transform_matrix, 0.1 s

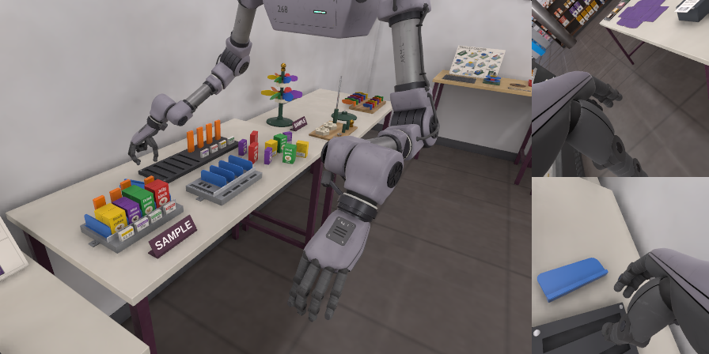R 295 -524 77, -8 5 -100, 82 -56 -9, 46, tips 15 16 124, 23 77 126, 5 77 125, -11 40 66, -27 38 59. L 487 386 220, 0 0 -100, -100 0 0, 96, tips 15 12 123, 26 -105 124, 5 -106 125, -16 -106 122, -40 -102 103. Base. Camera 880 597 660, -66 -58 -47, -67 74 4
right matrix: 0.562 0.824 -0.077 0.295 0.827 -0.560 0.046 -0.524 -0.005 -0.090 -0.996 0.077; gripper: 0.046; thumb: 0.015 0.016 0.124; index: 0.023 0.077 0.126; middle: 0.005 0.077 0.125; ring: -0.011 0.040 0.066; little: -0.027 0.038 0.059
left matrix: 0.000 -1.000 0.000 0.487 -1.000 0.000 0.000 0.386 0.000 0.000 -1.000 0.220; gripper: 0.096; thumb: 0.015 0.012 0.123; index: 0.026 -0.105 0.124; middle: 0.005 -0.106 0.125; ring: -0.016 -0.106 0.122; little: -0.040 -0.102 0.103
base: 0.000 0.000 0.000

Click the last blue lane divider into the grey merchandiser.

right matrix: 0.228 0.970 -0.088 0.324 0.974 -0.227 0.015 -0.510 -0.005 -0.090 -0.996 0.072; thumb: 0.015 0.016 0.125; index: 0.023 0.077 0.125; middle: 0.005 0.078 0.125
